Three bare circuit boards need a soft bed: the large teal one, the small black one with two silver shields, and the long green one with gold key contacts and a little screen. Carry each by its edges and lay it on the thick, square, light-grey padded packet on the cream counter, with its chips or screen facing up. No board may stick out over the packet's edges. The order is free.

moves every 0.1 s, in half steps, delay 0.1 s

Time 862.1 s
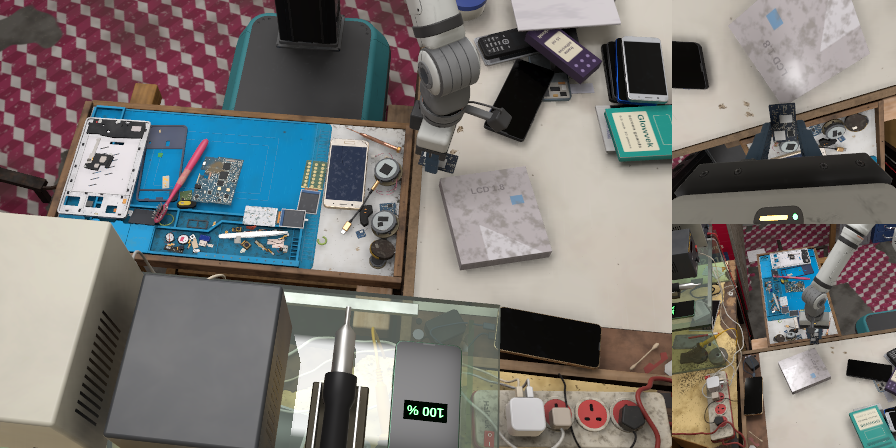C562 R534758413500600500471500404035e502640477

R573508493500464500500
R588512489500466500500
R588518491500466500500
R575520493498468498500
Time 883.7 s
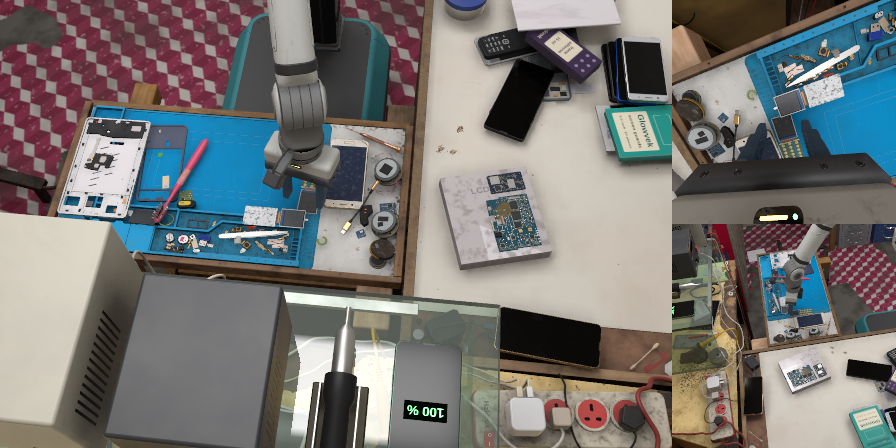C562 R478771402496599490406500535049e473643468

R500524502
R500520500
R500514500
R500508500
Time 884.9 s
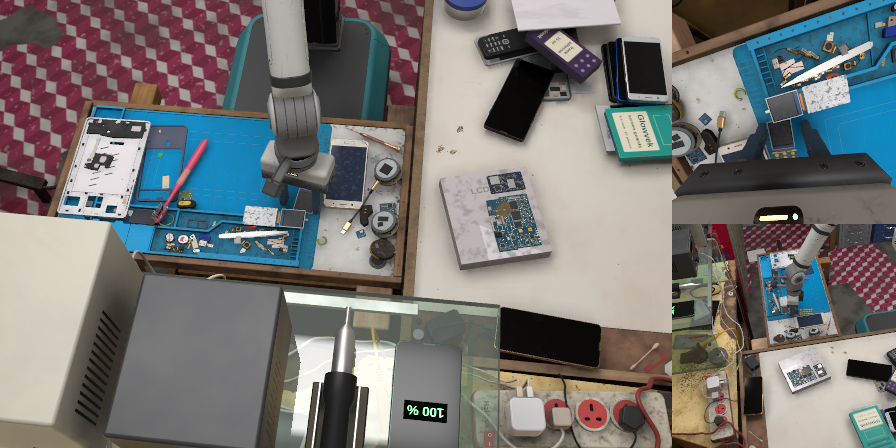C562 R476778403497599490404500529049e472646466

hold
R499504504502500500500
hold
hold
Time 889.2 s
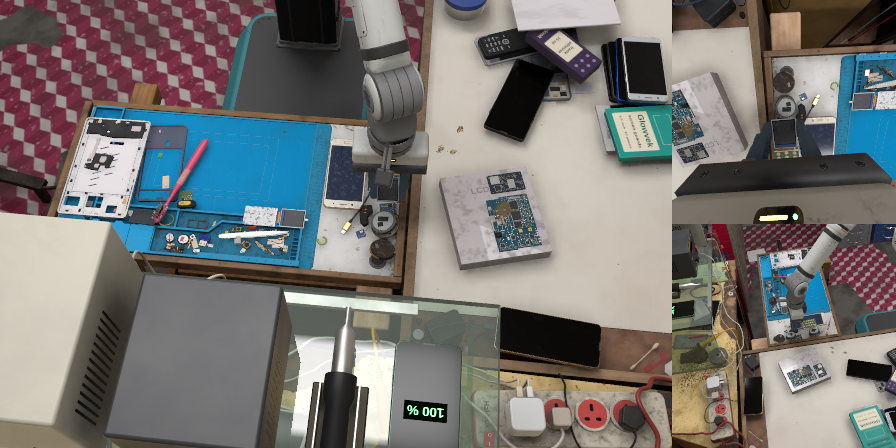C562 R516758396499600490400500504034e492644472

R599510473500482498500
R593518474500484498500
R584522476498486500500
R563518482498488500500
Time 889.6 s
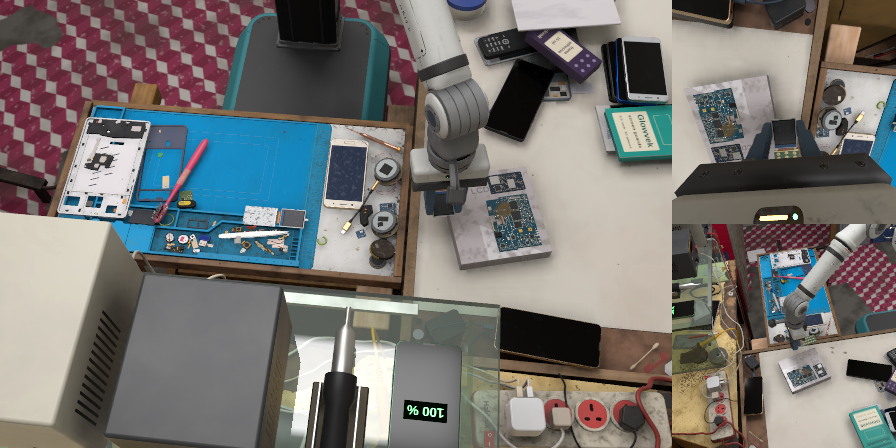C562 R537760390501600491400500490034e503659470

R541512488
R520506494500498498500
R506502499500498500500
hold
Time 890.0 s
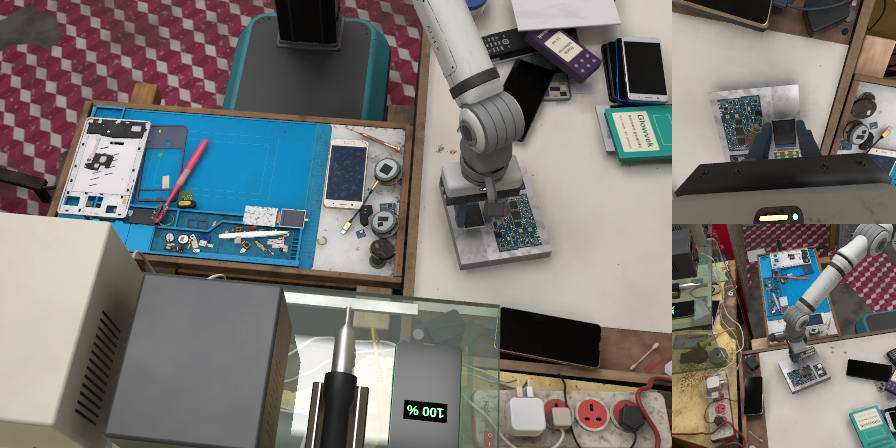C562 R547764387502600490401500485034e507671470

hold
R500514500
R502528498
R502530500
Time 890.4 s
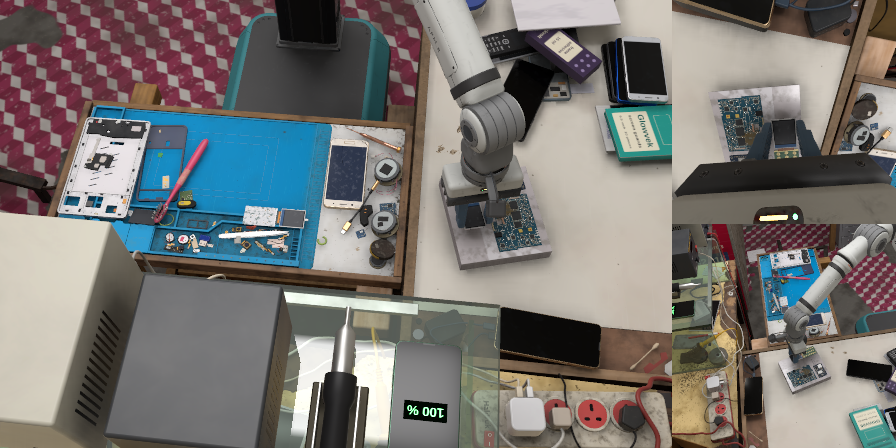C562 R547764387501599490401500484034e507672470

R500524500
R500518500
R500516500
hold
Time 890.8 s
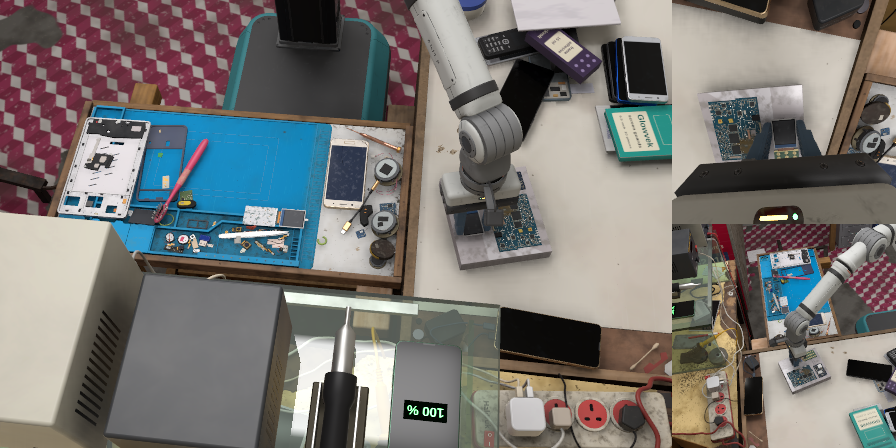C562 R548770387501599490401500484034e508678470

R500502500
hold
hold
R500500500500500500510
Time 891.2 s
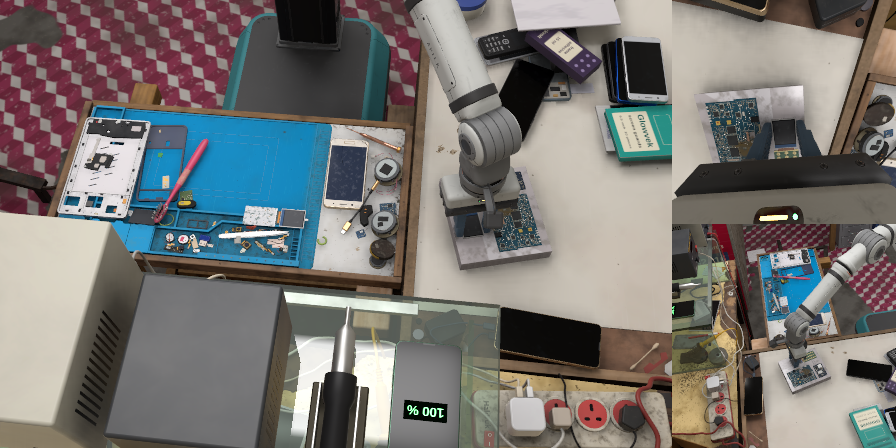C562 R548771387501599490401500484034e508679470

R500500500500500500508
hold
hold
hold
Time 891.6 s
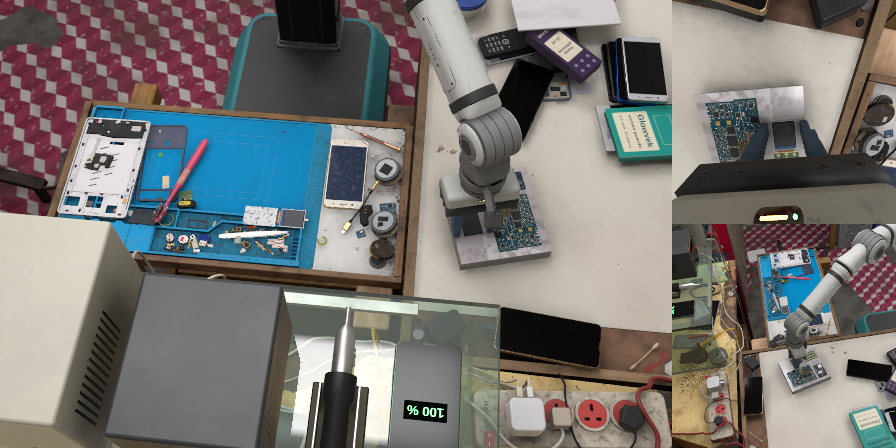C562 R548772387501600490401500484042e508679470

hold
R500496500
R500482500
R500466502500500500540
R496452507500500500540
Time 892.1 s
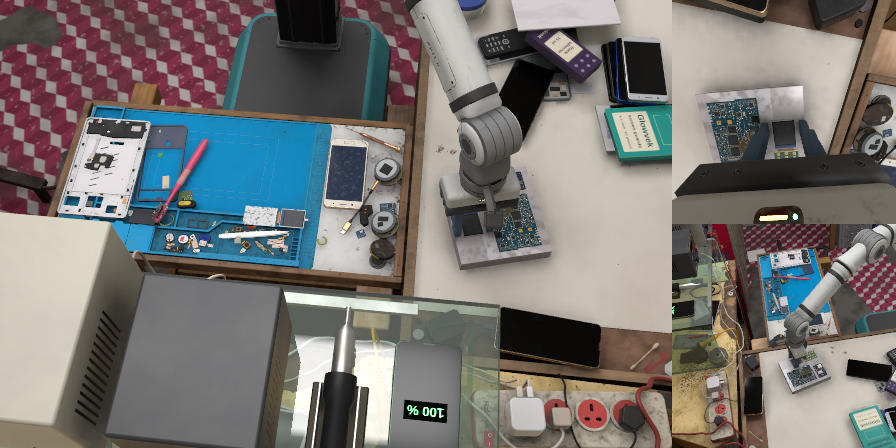C562 R548770387501600490401500484042e508677470

R493444513500500500540
R489434524500500500540
R485426536500500500540
R484422540500500500540
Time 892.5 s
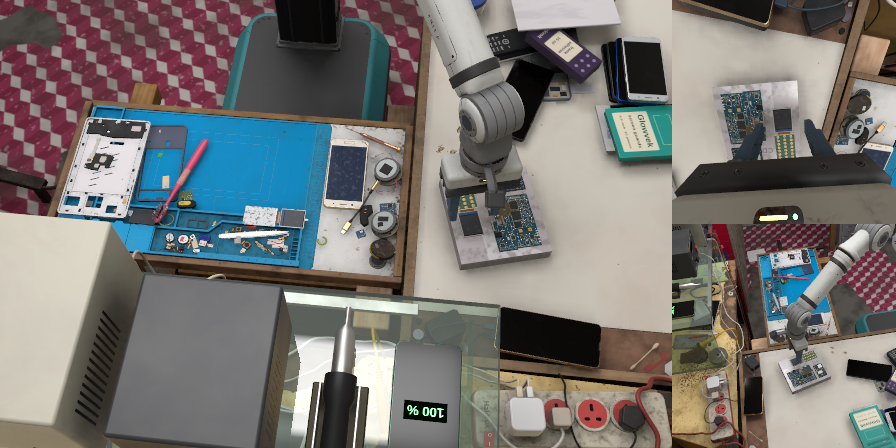C562 R546758390501599490401500484062e507662471

R485428536500500500539
R488448526
R492466517
R496484509
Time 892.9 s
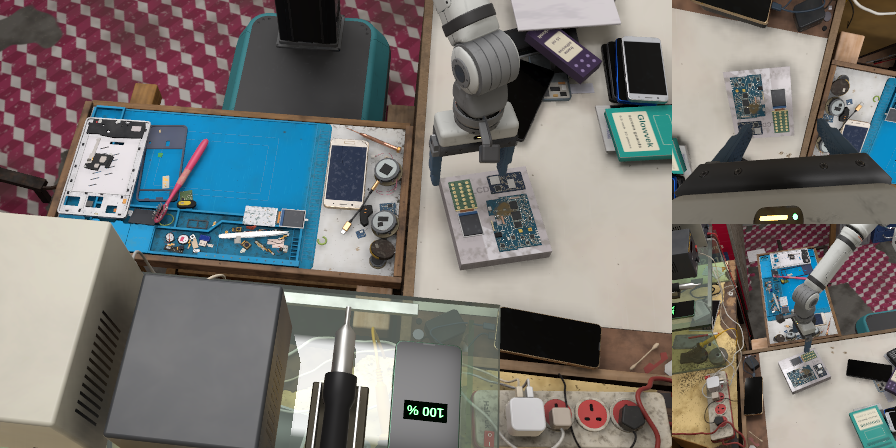C562 R543744397502599489401500484098e504643477

hold
hold
hold
hold
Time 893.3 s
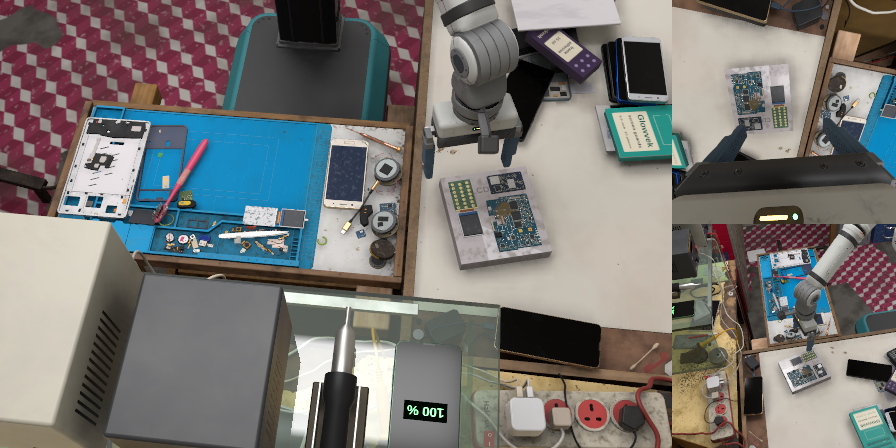C562 R542742398502599490401500484110e504641478

hold
hold
hold
hold
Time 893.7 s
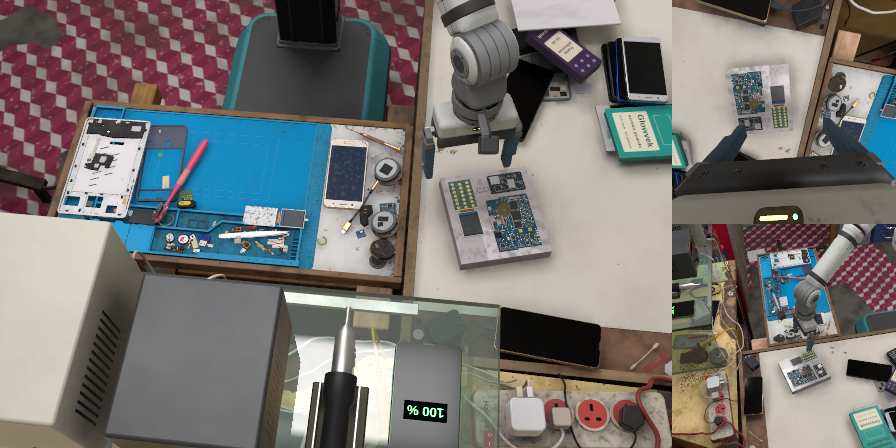C562 R542742398502599490401500484110e504641478

hold
hold
hold
hold
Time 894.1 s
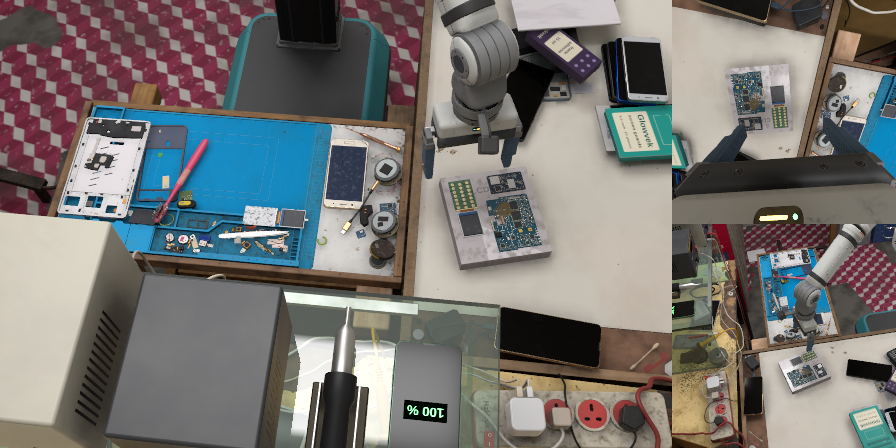C562 R542742398502599490401500484110e504641478

done
